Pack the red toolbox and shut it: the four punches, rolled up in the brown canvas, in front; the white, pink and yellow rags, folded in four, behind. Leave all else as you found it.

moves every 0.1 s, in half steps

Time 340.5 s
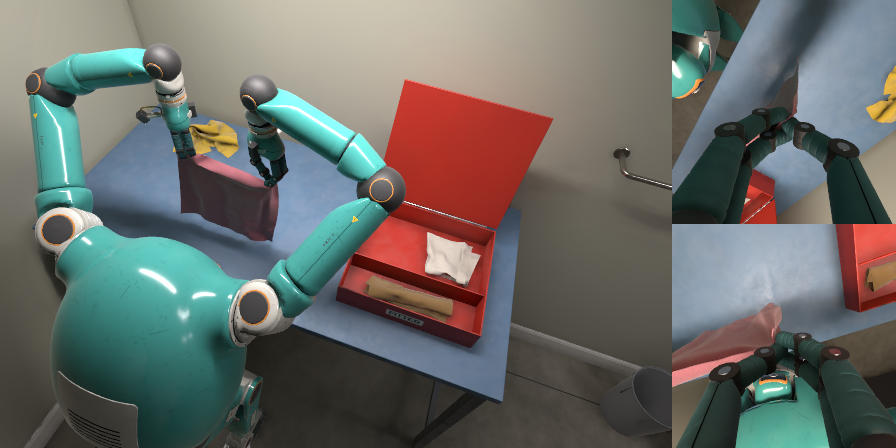C553 R472683422503600499582496443000t500496643i512500645m488499644e529647384 L420683442501600497474503596000t500507645i512496647m488503644e349651451

hold
hold
hold
hold
hold
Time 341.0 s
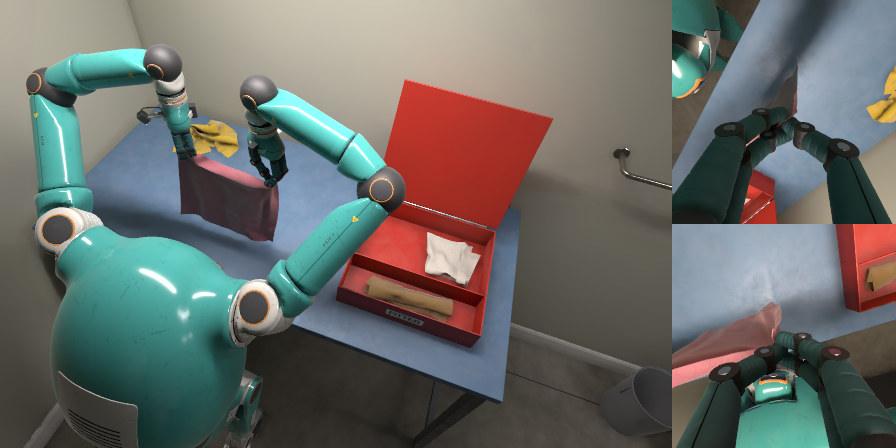C553 R472683422503600499582496443000t500496643i512500645m488499644e529647384 L420683441501600497474503596000t500507645i512496647m488503644e350651452

hold
hold
hold
hold
hold
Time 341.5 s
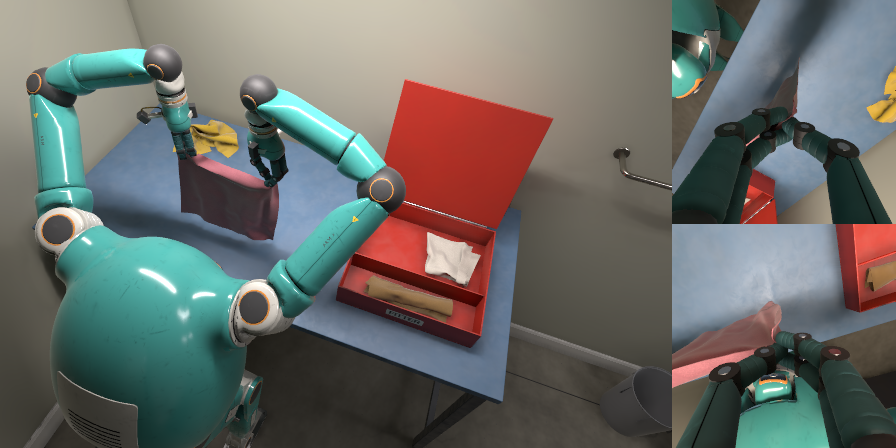C553 R472683422503600499582496443000t500496643i512500645m488499644e529647384 L420683441501600497474503596000t500507645i512496647m488503644e350651452

hold
hold
hold
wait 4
R495502484 L492502485
R490504468 L487504468
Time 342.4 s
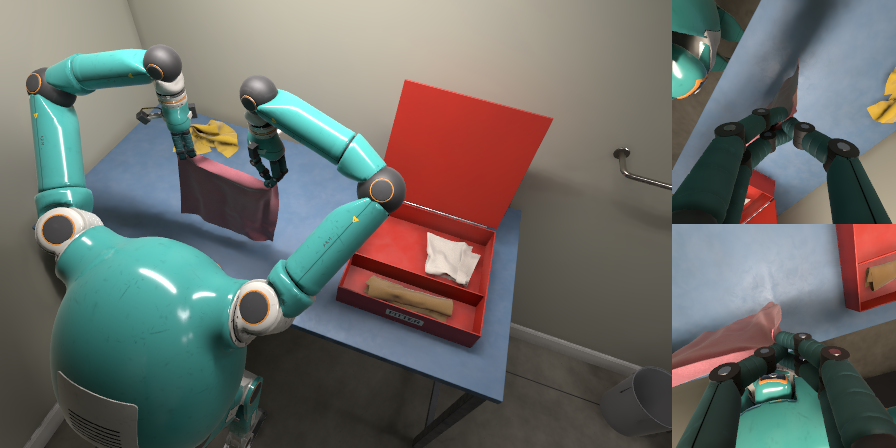C553 R471683421503600498582496443000t500496643i512500645m488499644e529646384 L419683440501600497474504596000t500507645i512496647m488503644e349651451

R486512454499502502500 L483510455
R485524456 L482522452
R495540484 L492540480e487506500
R506552514 L504552514
R513556534 L513556534
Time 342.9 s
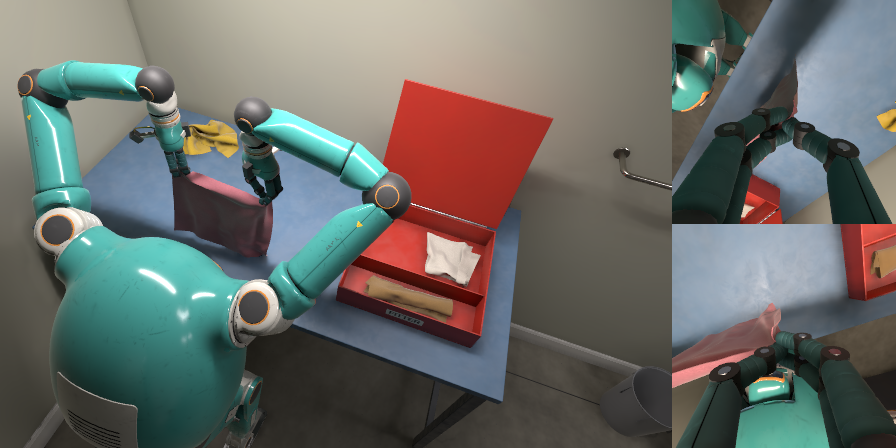C553 R469691415503600498582497442000t500496643i512500645m488499644e532649382 L417691434501600497474503596000t500507645i512496647m488503644e346652451

R514552542 L516552542
R516546542e506522514 L518546543
R516544542e501518514 L517544545
R517546545 L517546545
R516548547 L517546545
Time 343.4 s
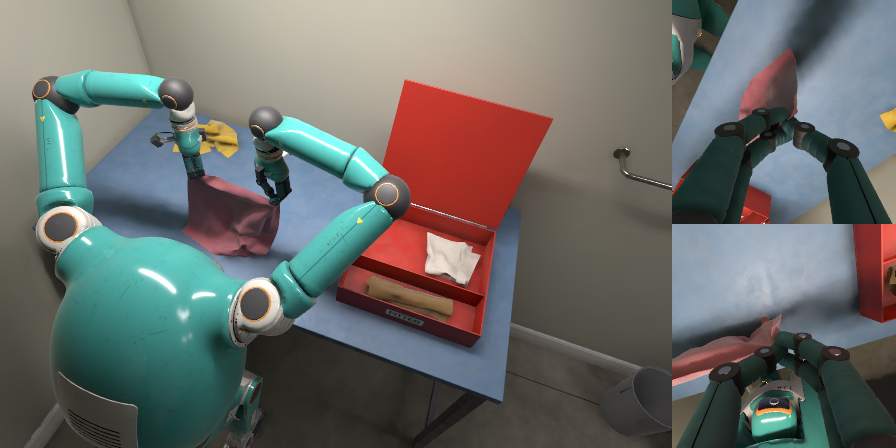C553 R474704426503600498582496442000t500496643i512500645m488499644e534655387 L421704446501600496474504596000t500507645i512496647m488503644e348659456

R516546547 L517546545
R517544545 L518544546
R517544545 L518544546
R517546545500498500500 L517546545
R517546545 L517546545
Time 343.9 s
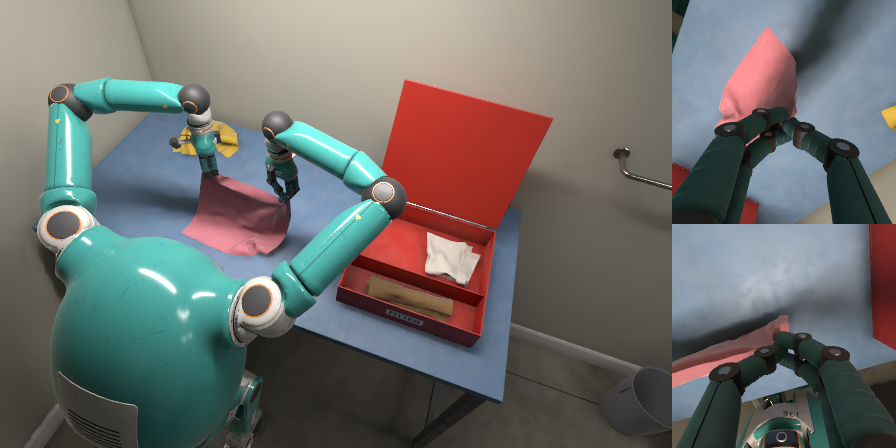C553 R478717439503600497582496443000t500496643i512500645m488499644e534663393 L426717458501600497474504596000t500507645i512496647m488503644e351667460

R517546545 L517546545
R517546545 L517546545
R516546547 L518544546
R516544547e490520519 L518544546e519516508
R517544545 L517546545
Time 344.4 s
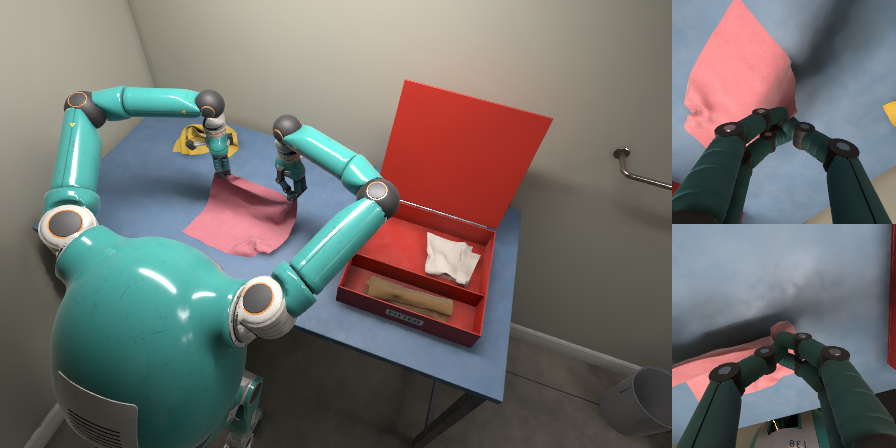C553 R483729452503600497582496443000t500496643i512500645m488499644e532670399 L430729471501600496474504596000t500506645i512496647m488503644e356673463

R517546545 L517546545
R515548544 L517546545
R516546547 L518544546
R516544547 L518544546
R517544545 L518544546501500498500
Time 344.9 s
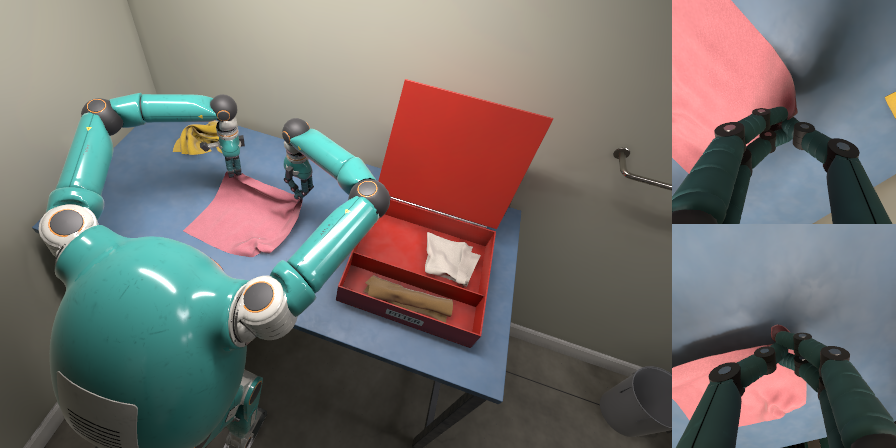C553 R487742464503600497582496443000t500496643i512500645m488499644e528678405 L435742483500600497474503597000t500506645i512496647m488503644e363680465

R518542548 L518544546
R518540551 L518542551
R518538551 L520538552500500500500
R516536547 L518534548
R514530542 L516530542
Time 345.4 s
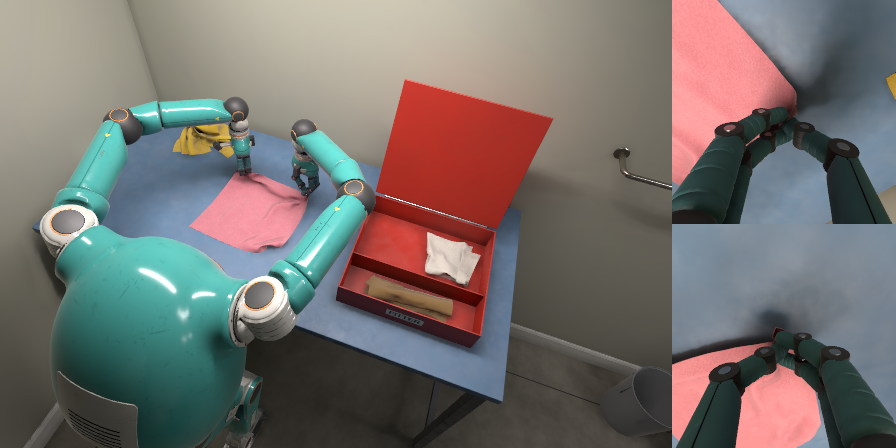C553 R492753477503600497582496443000t500496643i512500645m488499644e521686411 L440753496501600496474504597000t500506645i512496647m488503644e373688466

R512524533 L513524534
R509518525 L510518524
R506510514 L505510512
hold
L500500500
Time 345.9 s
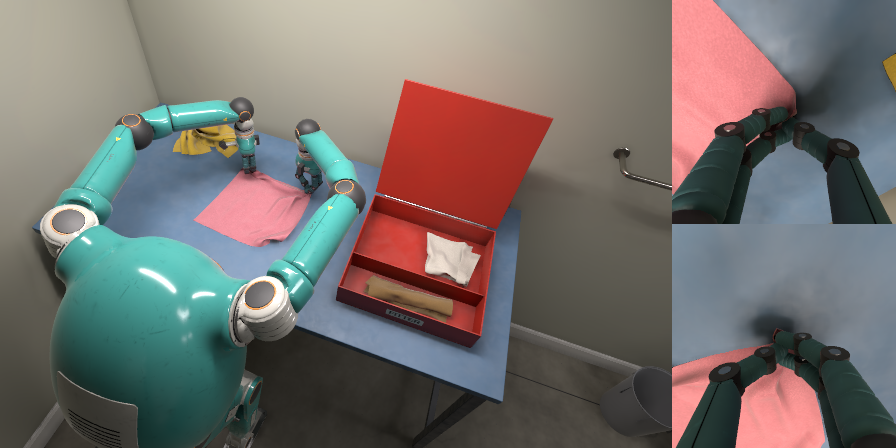C553 R494757483503600498582496443000t500496643i512500645m488499644e517689414 L442757502501600496474504597000t500506645i512496647m488503644e378691465

hold
R500500500
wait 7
Rt500507497i500494497m500496498 L499498502t500490495i500510495m500503498
R501498503t500495500i500507500m500508501 Lt500502498i500497498m500491501
R501494503t500482502i500519501m500520502 L499496502t500516501i500484500m500481502
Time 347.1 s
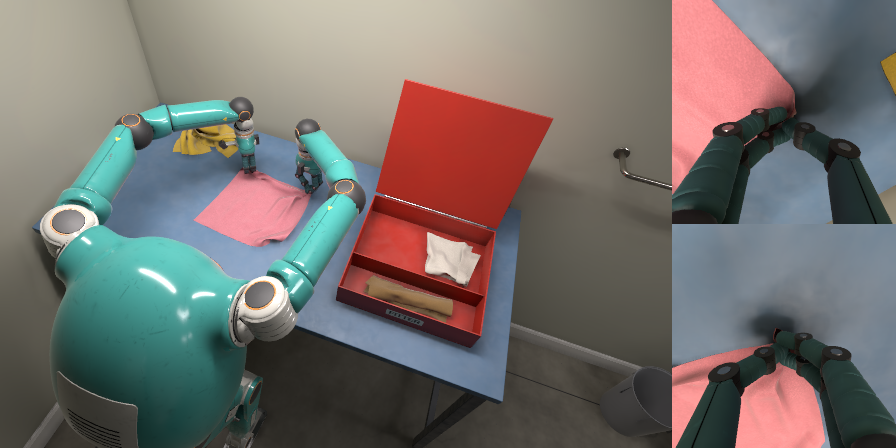C553 R494757483503600498582496443000t500494643i512503645m488503645e517689414 L442757502501600497474503597000t500507644i512494646m488499644e378691465

R502494501t500478503i500525502m500524502 L498494504t500520501i500479500m500475502
R502494501t500481502i500522501 L498494504t500518502i500482501m500478502
R502494501t500491500i500511500 L499494502t500509500m500487501
R502494501t500497500m500505500 L499496502t500503500i500496500
R502496501 L499498502i500499500
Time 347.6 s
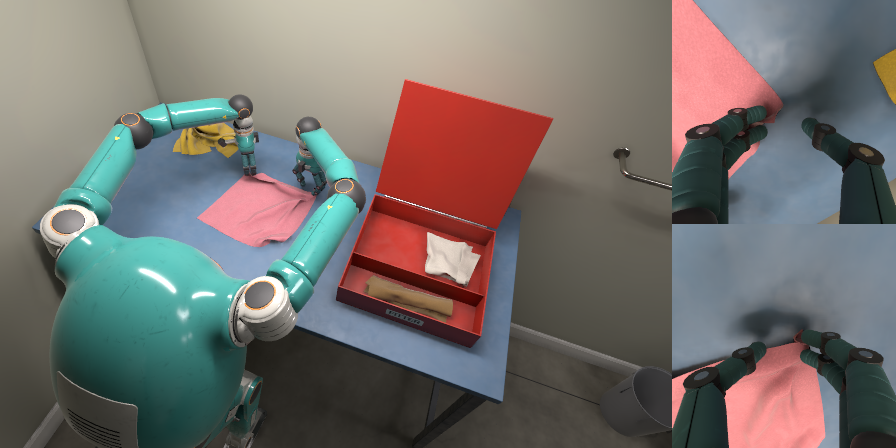C553 R495755483503600498582496443036t500473645i512526646m488525647e517688414 L441755503501600497474503597036t500527645i512474647m488475647e378690465

hold
L500500500
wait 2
R501480498501510503500 L498488499500502500500
R504460497501520503500 L496476500500504500500
R505446491500528500500 L496464500501508498500
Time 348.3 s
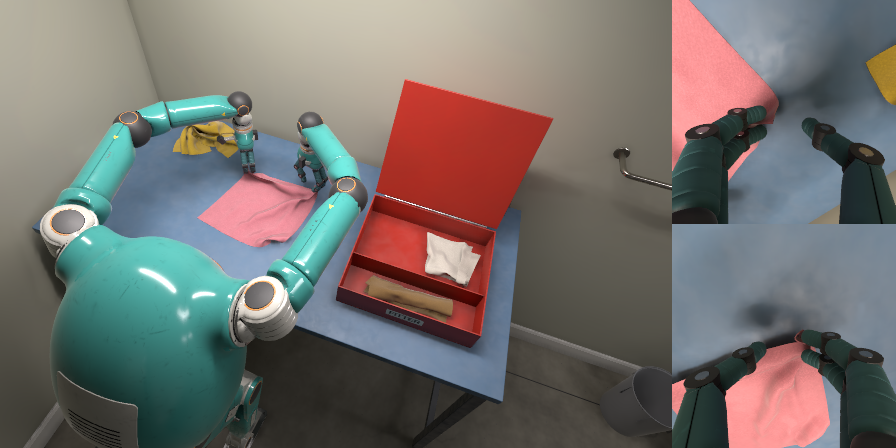C553 R495749483502600498576497435036t500473646i512526646m488526647e518686414 L441752503501600497476503597036t500527646i512474647m488474647e377689465

R502448483500532500500 L493460496500510500500
R499460477500534500500 L490458493500512500500
R495478470500534500500 L490464485500514500500
R492486468500536500500e521478482 L484472478500516500500
R490486468500536500500 L482478470500518500500
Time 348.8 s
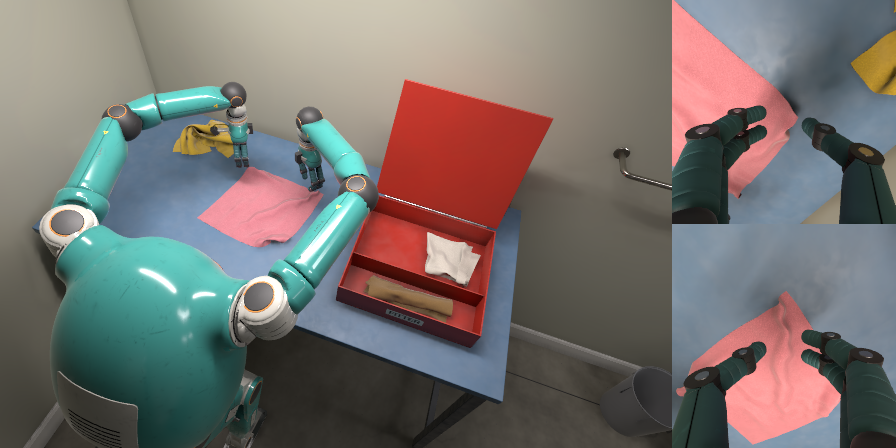C553 R494741476501600498551498414036t500473646i512526646m488526647e523679409 L438742499501600497489503599036t500527646i512474647m488474647e372684465

R491486466497536501500 L481484467500518500500
R493484467499534502500 L481484467500518500500
R493488467499534502500 L481486467499518502500
R491488466500536500500 L479486466499518502500
R491488466500536500500 L479486466500518500500
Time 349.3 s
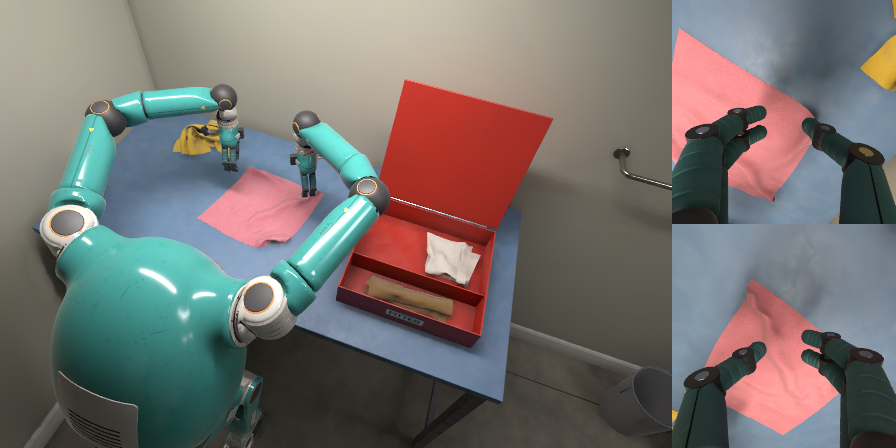C553 R492737467500600498520498402036t500473646i512526646m488526647e528675404 L433738490500600497506503600036t500527646i512474647m488474647e364681465

R493486467499534502500 L482484466500518500500
R491486466497534501500 L482484466500518500500e473486495
R490486468498536499500 L481486467498518499500e476482494
R492488468500536500500 L481486467498518499500e476484494
R493488467499534502500 L481486467499518502500e478490495
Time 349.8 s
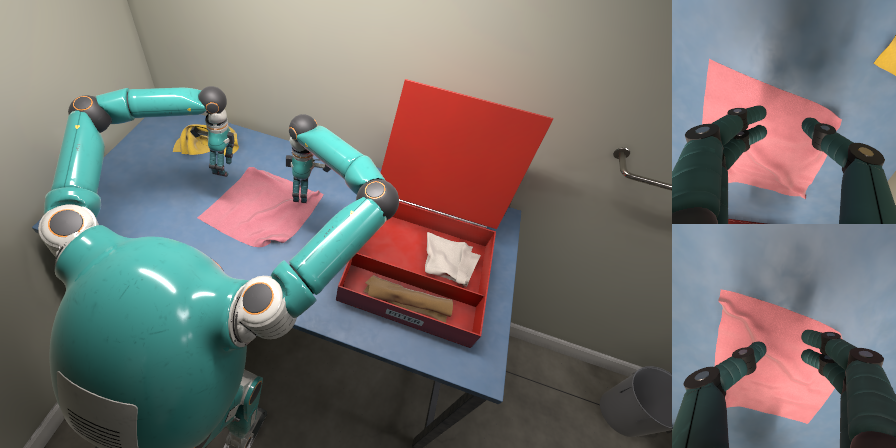C553 R489734458499600497487497401036t500473646i512526646m488526647e532671399 L428734481500600497523503597036t500527646i512474647m488474647e356677463

R493488467499532502500 L483486468499516502500
R492488473500528500500 L486486472500514500500
R495492479498522499500 L487490477500512500500
R497494485498516499500 L491494484500508500500
R498496492500510500500 L495496493
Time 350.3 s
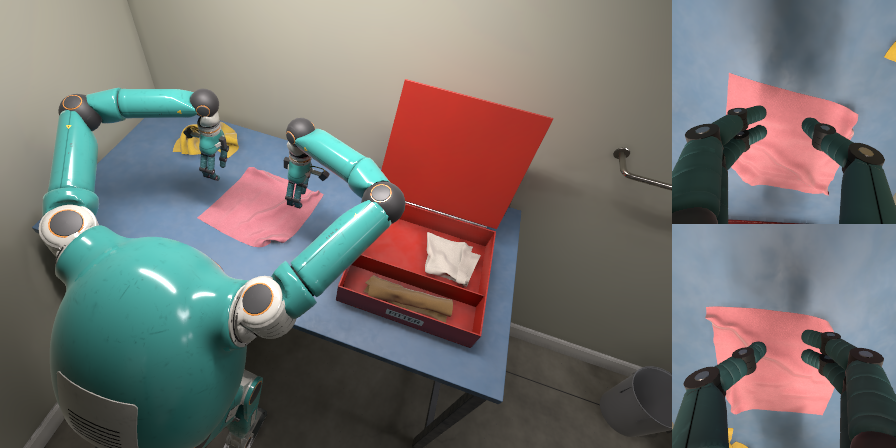C553 R488731451499600497466497406036t500473646i512526646m488526647e535669395 L424731474499600497534503594036t500527646i512474647m488474647e351675462

hold
R500500500 L500500500
hold
R500502500 L502502501500502500500
R500510500499502502500 L504510502
R499520502 L506520506500504500500
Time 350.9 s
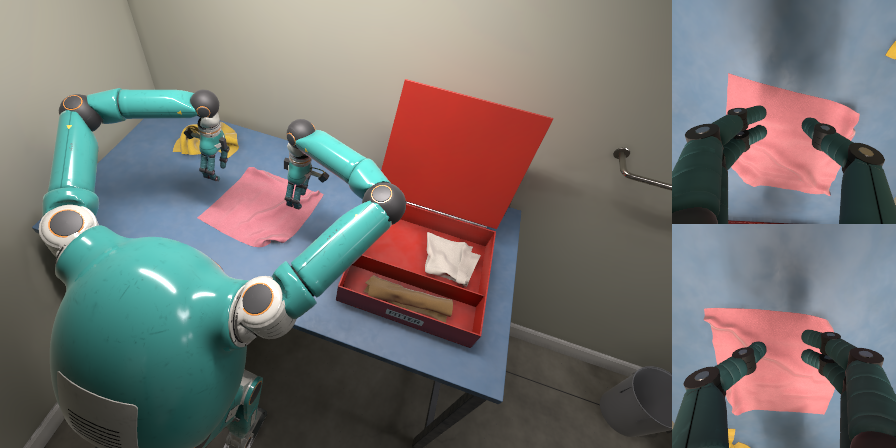C553 R488733451498600497464496407036t500473646i512526646m488526647e535669394 L425733475499600497535503594036t500527646i512474647m488474647e351676462

R496530503500504500500 L510530507499506502500
R496536503500506500500 L510536510499506502500
R496540503500508500500 L510538510500508500500
R496538503500508500500e494510511 L510538510500508500500
R497538501498506499500 L511540508500508500500
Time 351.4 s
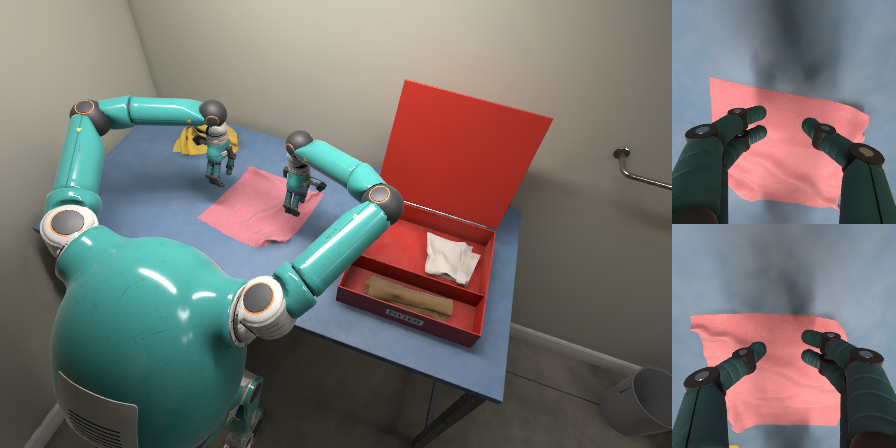C553 R487743452498600497459496409036t500473646i512526646m488526647e535673397 L428742477498600497541504591036t500527646i512474647m488474647e355681464

R496538503500506500500 L513538509500506500500
R496540503500508500500 L512538511500506500500
R496538503500506500500 L513538509500508500500
R497540501500506500500 L510540507500506500500
R497538501 L506540506500504500500
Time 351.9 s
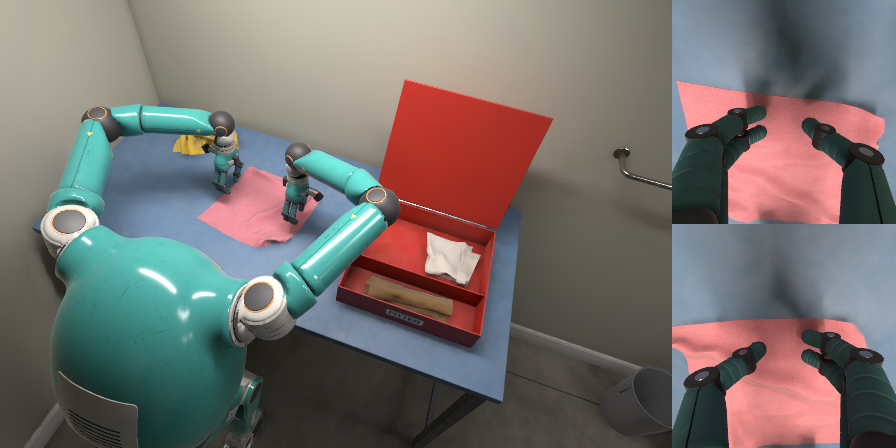C553 R486753453498600497454496411036t500473646i512526646m488526647e534677399 L430753480498600496547504588036t500527646i512474647m488474647e359687465

R500536500 L504536505
R500532500 L502532501
R500526500 L500526500
R500518500 L500520500
R498512499 L500512500
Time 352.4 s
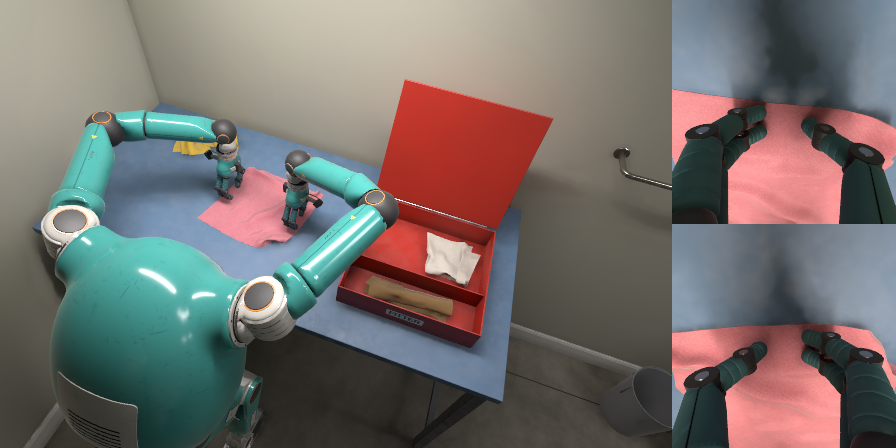C553 R486759453498600498453497412035t500474645i512526646m488526647e534681400 L431759480498600497547503588035t500527645i512474647m488474647e360690466

hold
hold
hold
Rt500503501i500495500m500495500 Lt500496501i500505500m500505500
hold
Rt500503501m500495500 Lt500496500i500505500m500505500
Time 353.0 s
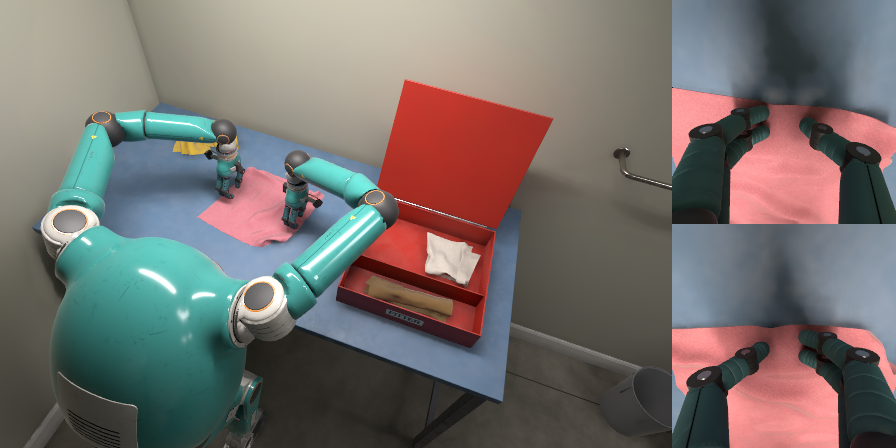C553 R486759453498600498453498412028t500477645i512522646m488522647e534681400 L431759480498600498547503588029t500524646i512478647m488478647e360690466

Rt500504500i500496500m500495500 Lt500495500i500505500m500505500
Ri500496500m500495500 L497510496497500501500t500495500i500505500m500505500
Rt500504501i500496500m500495500 Lt500495500i500505500m500505500
Ri500496500m500495500 Lt500496500i500505500m500505500
Rt500503501i500496500m500495500 Lt500496500i500505500m500505500
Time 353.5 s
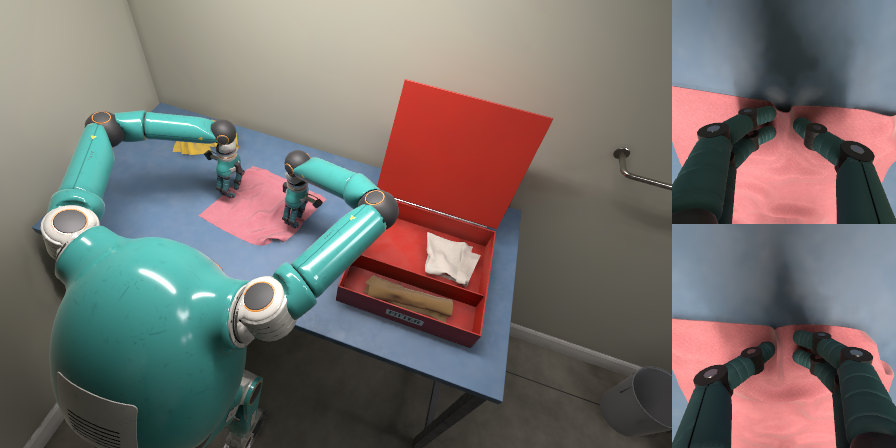C553 R486759453498600498454497411017t500483645i512517646m488516647e534681400 L431760480499600497547503588015t500518645i512485646m488485647e360691466

Rt500503501i500496501m500495500 Lt500496500i500504500m500505500
Rt500503501i500496501m500495500 Lt500496500i500504500m500505500
Rt500503501i500496500m500495500 L497508501i500504500m500505500
Rt500504501i500495500m500495500 Lt500497501i500504501m500505500
Rt500504501i500495500m500495500 Lt500497501i500504501m500504500
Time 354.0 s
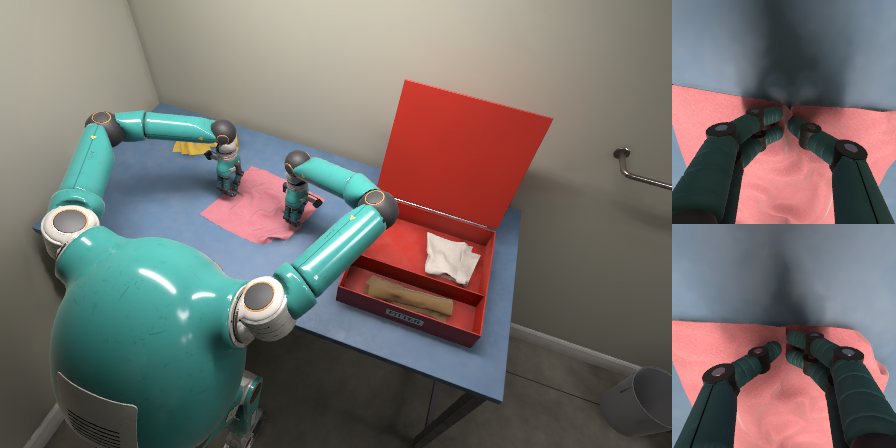C553 R486759453498600498454497411003t500489645i512510646m488509647e534681400 L431760480498600497547503588003t500512645i512491646m488493646e360691466

Rt500504501i500495500m500495500 Lt500497501i500504501m500504501
Rt500499500i500495500m500494500 Lt500496500i500505500m500505500
Ri500494500m500493499 Lt500495500i500505500m500505500
Ri500494500m500493499 Lt500495500i500505500m500505500
Ri500496499m500499499 Lt500496499i500503499m500503499
Rt500507498i500496498m500495498 Lt500490495i500508496m500509496
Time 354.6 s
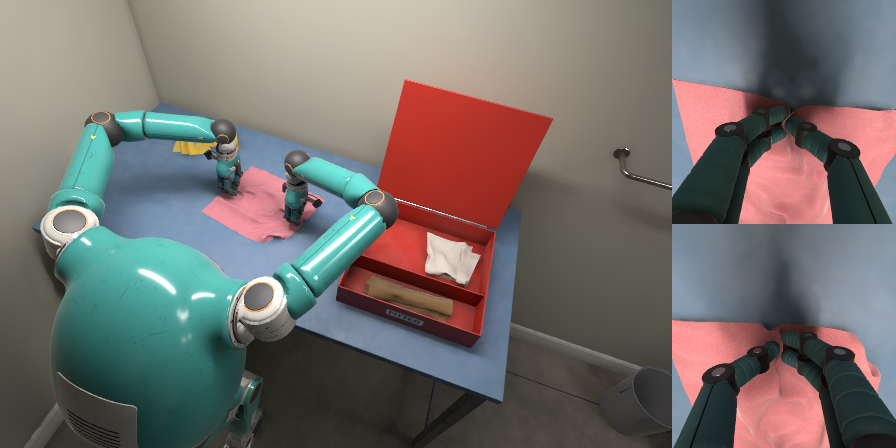C553 R485759452498600497454497411000t500487646i512506647m488504647e534681400 L431759480499600497547503588000t500510647i512495648m488496648e360690466

Rt500512495i500492496m500490495 Lt500484492i500513494m500513493
Rt500516493i500488494m500487494 Lt500483492i500514494m500514493
Lt500483492i500513494
hold
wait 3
R503500499498498499500 L498500499499498502500
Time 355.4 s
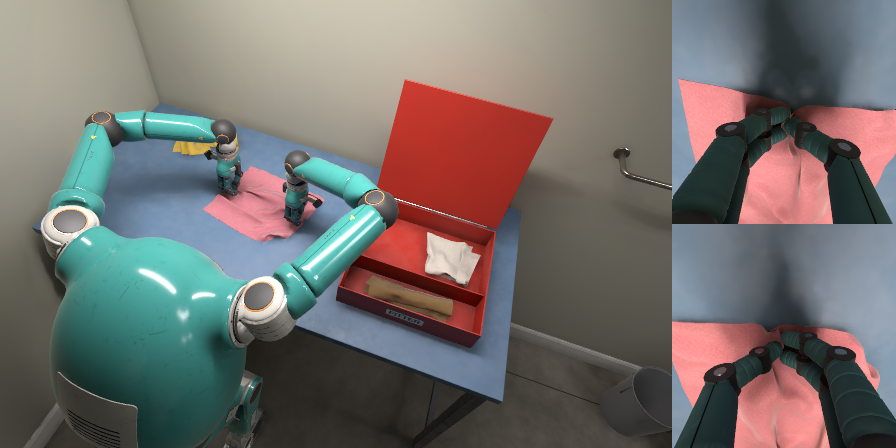C553 R486759453498600497454497412000t500490645i512505646m488502646e534681400 L431759480499600497547503588000t500509646i512497647m488497647e360690466

R503490499498494499500 L497488501499494502500
R501478498 L497476501
R501468498 L498468499
R501462498 L500462500
R502460501 L499460502
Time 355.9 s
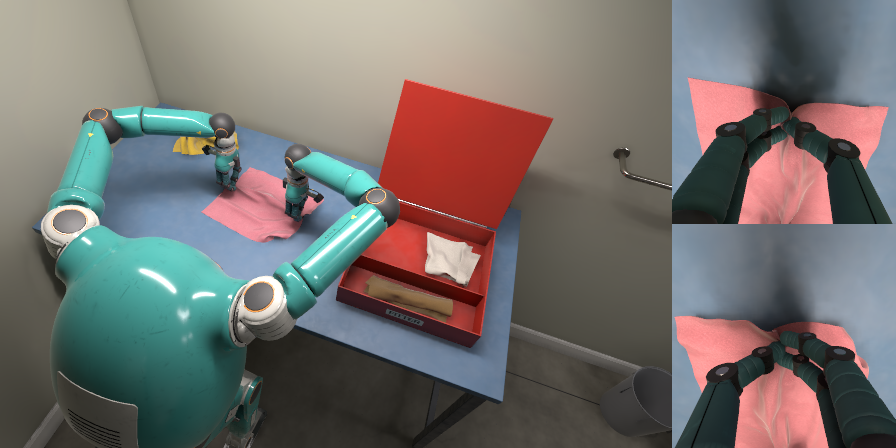C553 R486753452499600497456496410000t500493644i512504646m488498645e534678399 L431753480498600497545504589000t500508646i512497647m488497647e359687466

R503456499e500474491 L497456501
R503450499500498500500e498470492 L495450497500498500500
R501444498500496500500 L496444491500496500500
R502440501500494500500 L495440488500494500500
R504442502500492500500 L493442487497492501500e493462492
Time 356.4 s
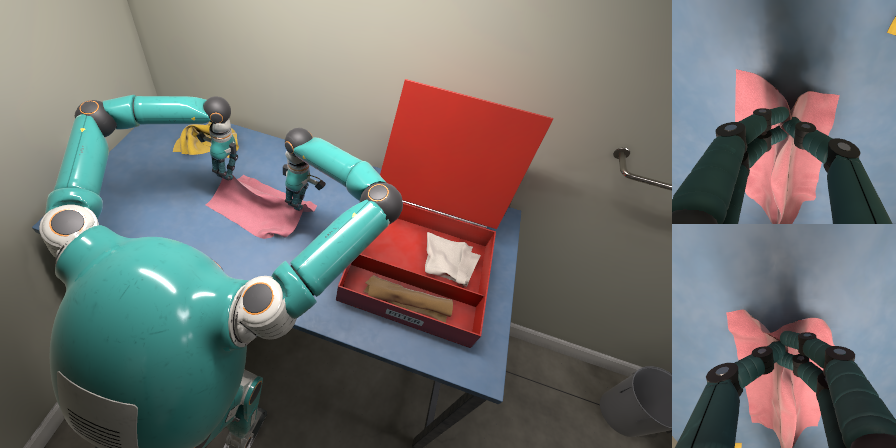C553 R487738452498600497458497409000t500493644i512504646m488498645e534671396 L430738479499600497542503591000t500508646i512497647m488497647e357680464

R503444504500490500500 L491444484497490501500e493464492
R503454504500488500500 L492454482500488500500
R503464504498488499500 L490464481500488500500
R502470508498486499500 L491470479500486500500
R501476512500484500500 L489476478499484502500
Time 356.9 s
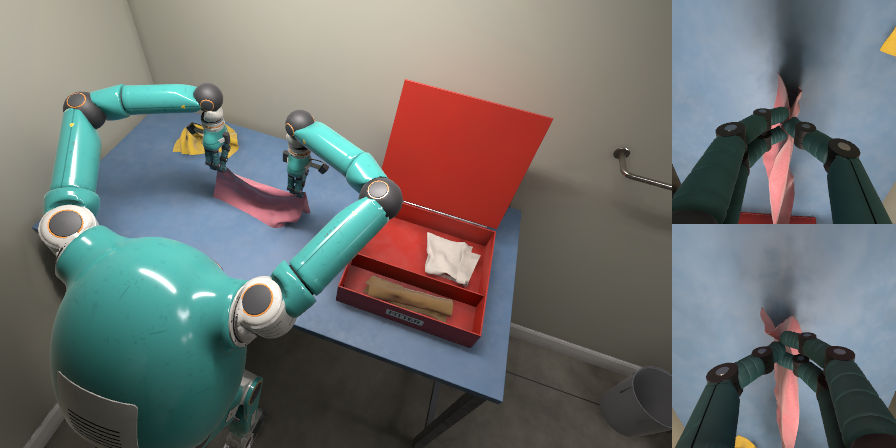C553 R487726454499600496469496405000t500493644i512504646m488498645e533666396 L427726474499600496532504595000t500508646i512497647m488497647e354673462

R498482512500482500500 L487480477499484502500
R496484516500482500500 L486484475500482500500
R494484520500480500500 L486484472500478500500
R493484521500476500500 L484484471500476500500
R491486525500474500500 L485486469499476502500
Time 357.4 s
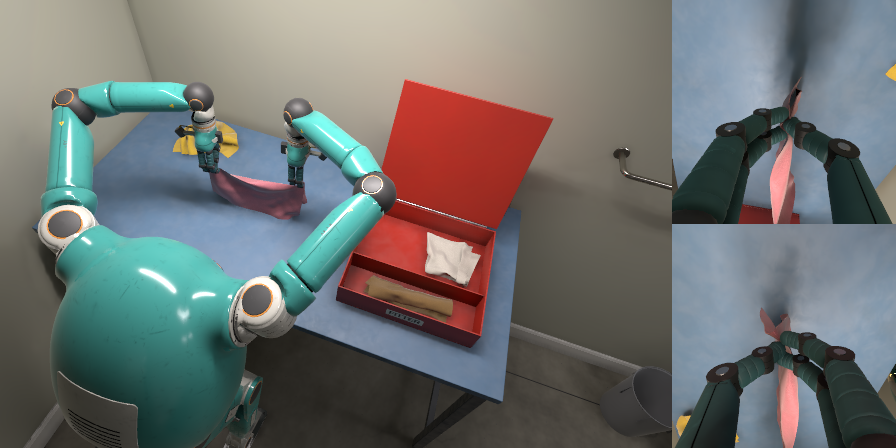C553 R486721458499600496487496401000t500493644i512504646m488498645e529666399 L423721466499600497513503599000t500508646i512497647m488497647e350670460

R489488526500474500500 L485488469497474501500
R486490526500474500500 L485490469498472499500
R483490527500472500500 L486492467500472500500
R482492529500472500500 L486492467500472500500
R482494529500472500500 L487494468500472500500
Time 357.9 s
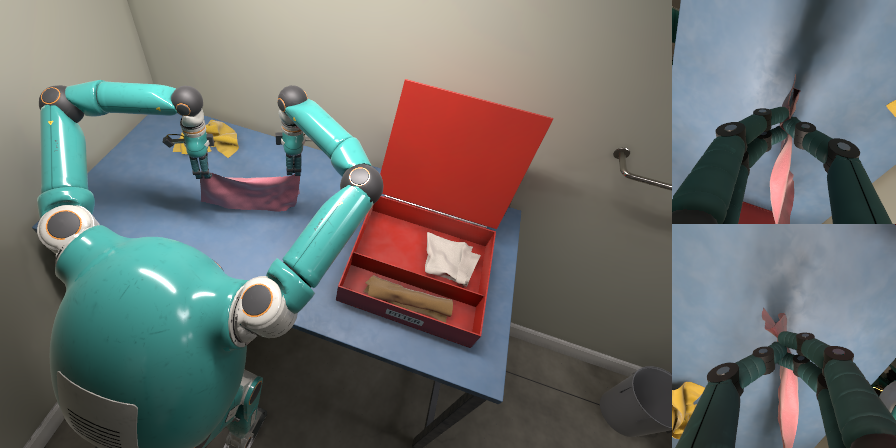C553 R482718466500600496513496401000t500495643i512501644m488499645e522666405 L420718458500600496488504599000t500508646i512497647m488497647e345667458

R480496528500474500500i500493497m500492496 L491496470499474502500
R480498525503476499500 L494498472499476502500
R481498524503476499500 L495498475498476499500
R480498521500478500500t500510495m500494496 L495498475498478499500
R481500519500480500500 L495498479500482500500
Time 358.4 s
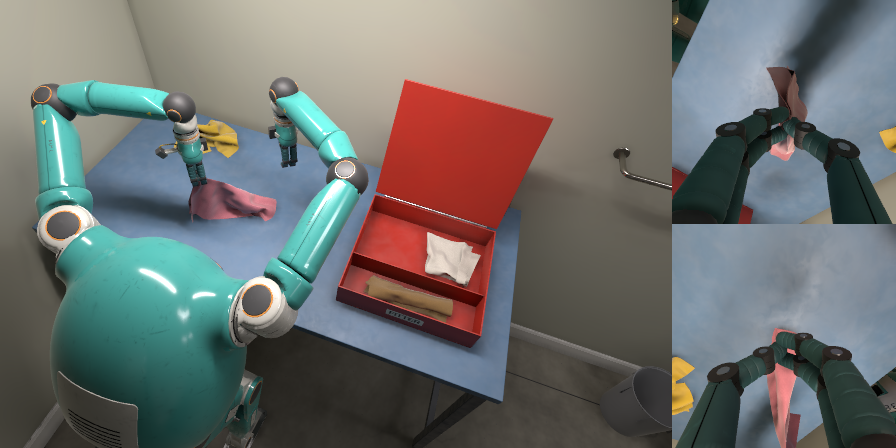C553 R477717472501600496535496407000t500495643i512500645m488499645e515667411 L418717450501600496465504594000t500508646i512497647m488497647e343665457

R484500517500484500500 L498500483500484500500
R491500509500492500500t500507497i500495498m500495498
Rt500501500i500501500m500501500
Rt500498501i500502501m500503501 L500500500
hold
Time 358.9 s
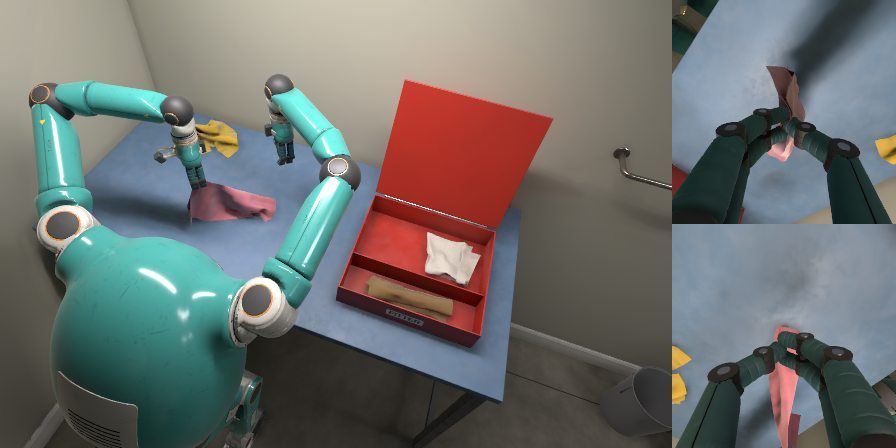C553 R475717474501600496542496409000t500494644i512502645m488501645e512668413 L418717448501600496458504591000t500508646i512497647m488497647e342664456

Rt500498500
hold
hold
hold
hold
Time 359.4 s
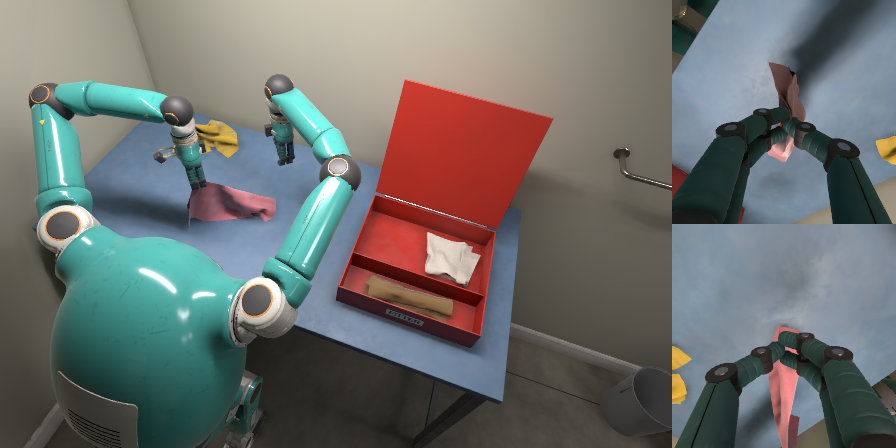C553 R475717474501600496542496409000t500492644i512503646m488502645e512668413 L417717448501600496458504591000t500508646i512497647m488497647e342664456

hold
Rt500501500m500499500
hold
hold
hold
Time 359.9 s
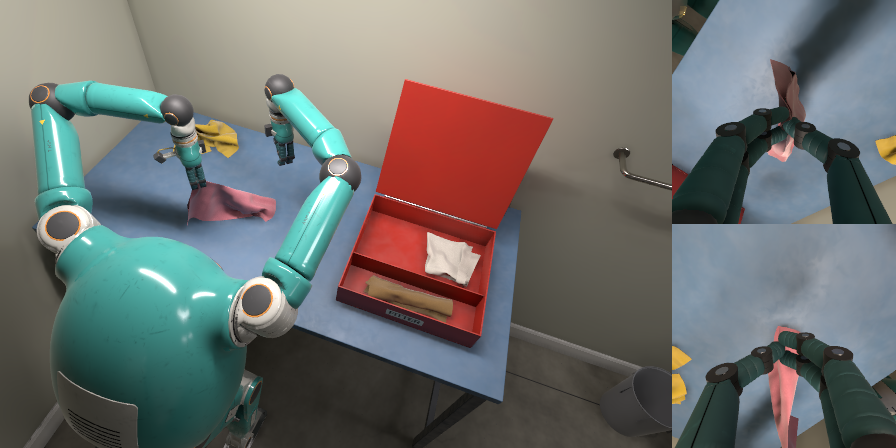C553 R475717474501600496542496409000t500493644i512503646m488502646e512668413 L417717448501600496458504591000t500508646i512497647m488497647e342664456

hold
hold
hold
hold
hold
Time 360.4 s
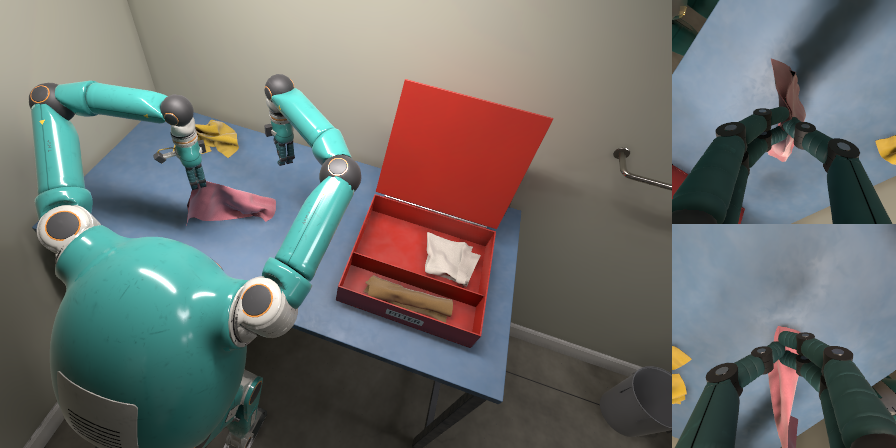C553 R475717474501600496542496409000t500493644i512503646m488502646e512668413 L417717448501600496458504591000t500508646i512497647m488497647e342664456

hold
hold
hold
hold
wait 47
R500502500
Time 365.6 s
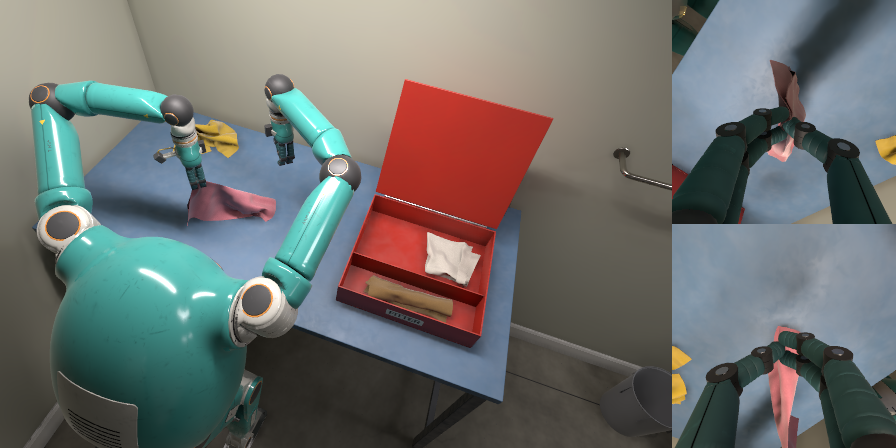C553 R475718474501600496542496409000t500493644i512503646m488502646e512668413 L417717448501600496458504591000t500508646i512497647m488497647e342664456

R494512499t500498500i500503500m500503500
R488526496t500490501i500512501m500513501
R482540495t500481502i500520501m500523501
R479548493t500481501i500522501m500522501
R475552491i500515500m500515500e499516506
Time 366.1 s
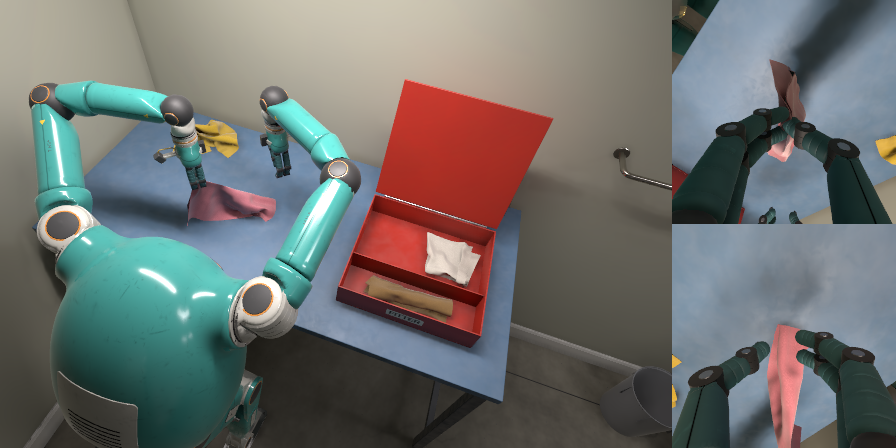C553 R471727473501600496542496409032t500474646i512523647m488523647e512671414 L417717448501600496458504591000t500508646i512497647m488497647e342664456

R475550491502502501500t500495500e499514506
R477550492
R479548493
R483538493
R487528495
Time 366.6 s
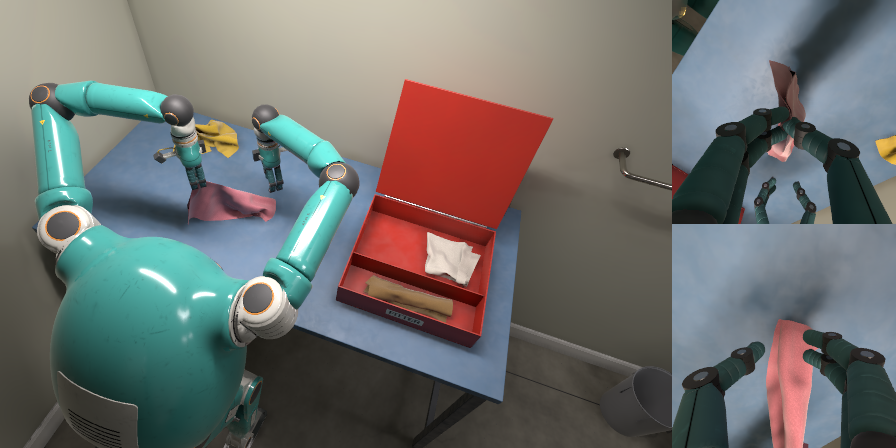C553 R465739471501600497541497409039t500471646i512527647m488528646e512676415 L417717448501600496458504591000t500508646i512497647m488497647e342664456

hold
R498504499
R500500500
hold
hold
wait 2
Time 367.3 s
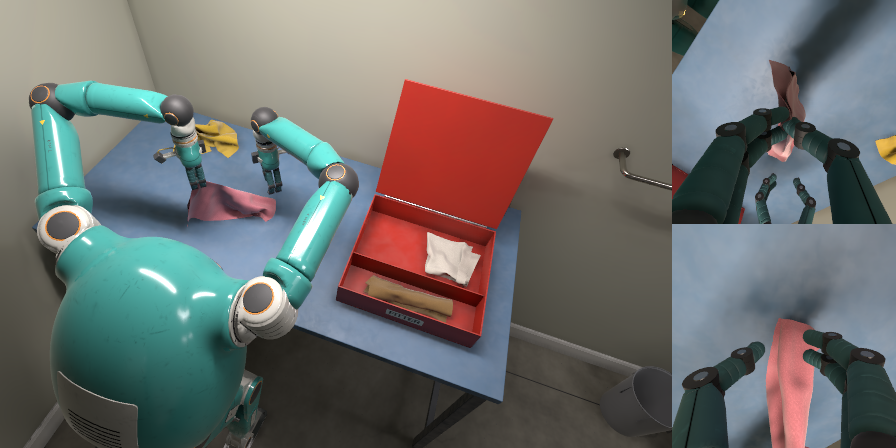C553 R464740471501600497541497409039t500471646i512527647m488528646e511677415 L417717448501600496458504591000t500508646i512497647m488497647e342664456

hold
hold
hold
hold
hold
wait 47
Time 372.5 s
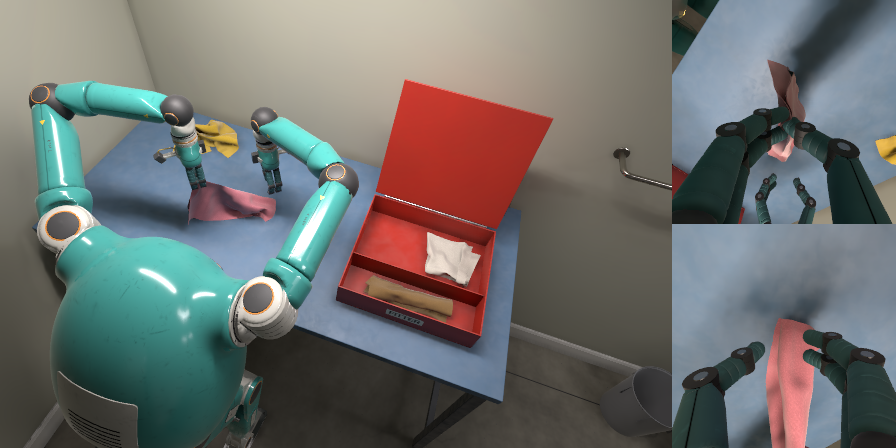C553 R464740471501600497541497409039t500471646i512527647m488528646e511677415 L417717448501600496458504591000t500508646i512497647m488497647e342664456

R500502500494502506500t500503500i500497500m500498500
R500506500489502512500t500505500i500495500m500495500
R501508503485502519500t500505500i500495500
R501510503481502524500t500504500i500496500m500495500
R500510500480502525500t500504499i500497499m500498499
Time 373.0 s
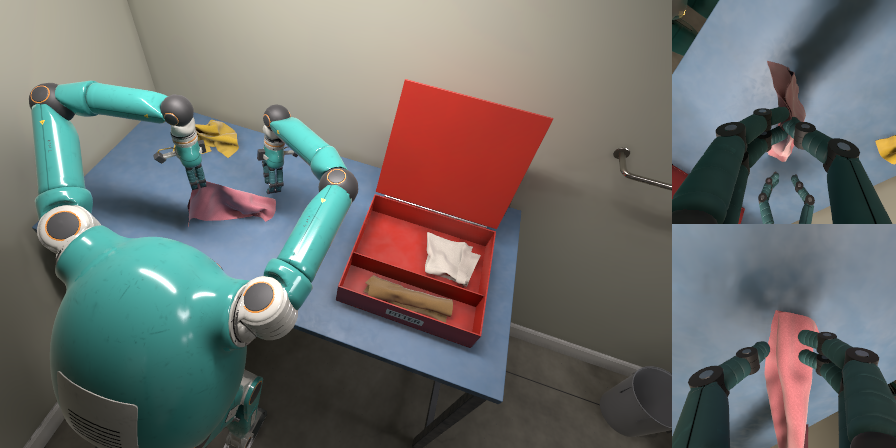C553 R464742471485598484540491409028t500477646i512522647m488522646e512682416 L417717448501600496458504591000t500508646i512497647m488497647e342664456

R500512500480502525500t500501500i500499500m500498500
R499510502480502525500
R499510502480504525500
R499512502481504524500
R498516499481502524500
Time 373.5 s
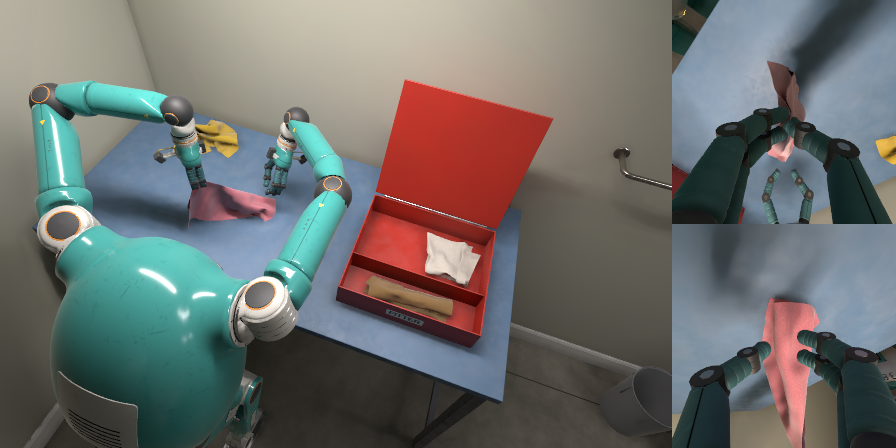C553 R463745471463587468541484410027t500478645i512522647m488521646e509691419 L417717448501600496458504591000t500508646i512497647m488497647e342664456

R494520494487502516500
R490526490494502508500
R486526488498500504500
R487526491
R490520493
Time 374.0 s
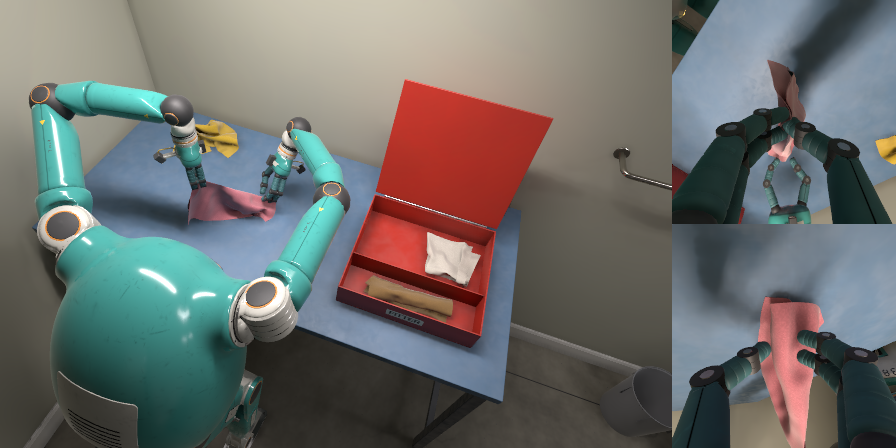C553 R460751468457583464541482411027t500478645i512522647m488521646e509697419 L417717448501600496458504591000t500508646i512497647m488497647e342664456

R492514494
R497508496
hold
R500500500
hold
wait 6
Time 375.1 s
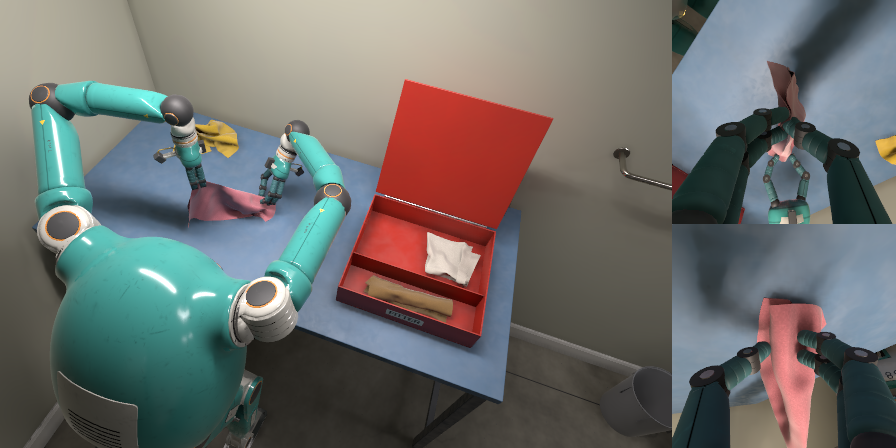C553 R460752468457583464541482411027t500478645i512522647m488521646e509698419 L417717448501600496458504591000t500508646i512497647m488497647e342664456

hold
hold
hold
hold
hold
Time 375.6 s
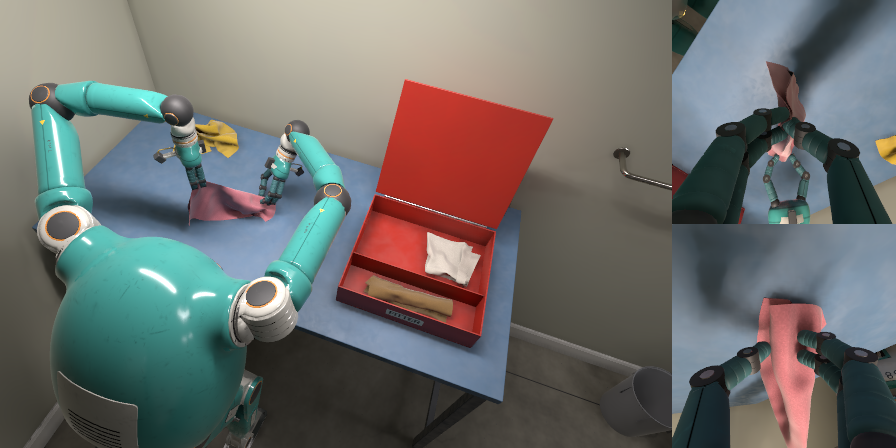C553 R460752468457583464541482411027t500478645i512522647m488521646e509698419 L417717448501600496458504591000t500508646i512497647m488497647e342664456

hold
hold
hold
hold
hold
hold
